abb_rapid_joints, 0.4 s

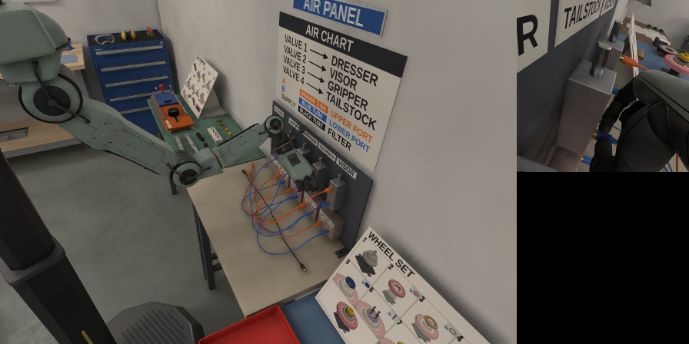R joints 20 35 72 -44 -94 95, 659 -368 160, 24 -21 -95, -46 -88 8, 0, tips 21 42 128, 26 68 131, 8 54 76, -14 51 68. Torso joints 744. Base. Camera -123 -789 889, 61 52 -60, 65 -76 1
MoveAbsJ [19.7,34.8,72.5,-43.8,-93.6,94.9], vmax, fine, tool0;
g_MoveTo 0.0;
Set_thumb [20.9,42.0,128.4];
Set_index [25.8,67.8,131.0];
Set_middle [7.9,54.4,76.0];
Set_ring [-13.6,51.5,67.7];
Set_torso [743.8];
Set_base [0.0,0.0,0.0];

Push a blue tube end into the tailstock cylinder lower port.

MoveAbsJ [19.7,34.9,72.2,-43.7,-93.4,94.9], vmax, fine, tool0;
g_MoveTo 6.9;
Set_thumb [22.1,36.2,129.3];
Set_index [26.5,73.9,131.0];
Set_middle [7.9,54.4,77.0];
Set_ring [-13.6,51.7,68.4];
Set_base [-0.2,0.0,0.0];
